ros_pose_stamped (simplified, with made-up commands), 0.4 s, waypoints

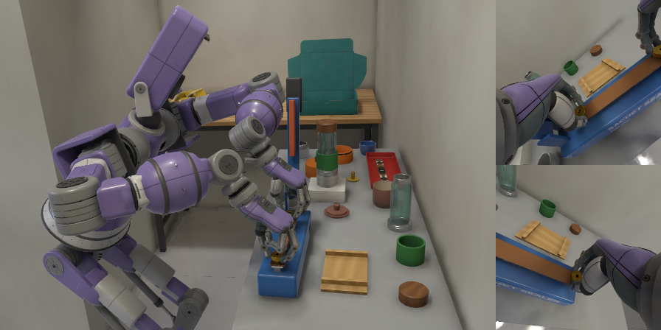R 546 -264 101, -1 0 -100, 100 -4 -1, 19, tips 14 29 124, 24 63 125, 6 63 125, -10 40 60. L 524 -65 100, 0 0 -100, -100 -2 0, 19, tips 16 -29 124, 23 -63 125, 6 -63 125, -10 -40 60. Base. Camera 827 -1176 682, -32 87 -37, 95 32 -6
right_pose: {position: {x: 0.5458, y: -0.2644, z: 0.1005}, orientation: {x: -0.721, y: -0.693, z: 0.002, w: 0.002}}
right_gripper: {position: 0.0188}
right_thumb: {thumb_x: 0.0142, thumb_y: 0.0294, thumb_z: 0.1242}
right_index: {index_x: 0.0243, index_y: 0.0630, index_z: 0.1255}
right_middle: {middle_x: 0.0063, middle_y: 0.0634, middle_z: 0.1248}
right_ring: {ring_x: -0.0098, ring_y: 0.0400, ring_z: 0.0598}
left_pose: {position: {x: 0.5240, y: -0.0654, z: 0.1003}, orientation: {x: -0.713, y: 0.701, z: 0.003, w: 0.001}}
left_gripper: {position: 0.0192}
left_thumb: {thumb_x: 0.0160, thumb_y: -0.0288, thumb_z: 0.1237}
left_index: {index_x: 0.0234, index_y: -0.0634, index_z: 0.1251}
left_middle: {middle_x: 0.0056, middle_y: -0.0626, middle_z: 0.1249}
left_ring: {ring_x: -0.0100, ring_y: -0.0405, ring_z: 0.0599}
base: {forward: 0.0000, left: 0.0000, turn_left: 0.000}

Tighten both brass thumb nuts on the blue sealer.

right_pose: {position: {x: 0.5466, y: -0.2651, z: 0.1014}, orientation: {x: -0.869, y: -0.496, z: -0.002, w: 0.000}}
right_gripper: {position: 0.0038}
right_thumb: {thumb_x: 0.0178, thumb_y: 0.0439, thumb_z: 0.1202}
right_index: {index_x: 0.0228, index_y: 0.0549, index_z: 0.1233}
right_middle: {middle_x: 0.0061, middle_y: 0.0573, middle_z: 0.1226}
right_ring: {ring_x: -0.0098, ring_y: 0.0413, ring_z: 0.0571}
left_pose: {position: {x: 0.5246, y: -0.0648, z: 0.1002}, orientation: {x: -0.526, y: 0.850, z: -0.002, w: -0.001}}
left_gripper: {position: 0.0044}
left_thumb: {thumb_x: 0.0151, thumb_y: -0.0400, thumb_z: 0.1206}
left_index: {index_x: 0.0226, index_y: -0.0587, index_z: 0.1242}
left_middle: {middle_x: 0.0057, middle_y: -0.0573, middle_z: 0.1228}
left_ring: {ring_x: -0.0100, ring_y: -0.0416, ring_z: 0.0572}
base: {forward: 0.0000, left: -0.0001, turn_left: 0.000}
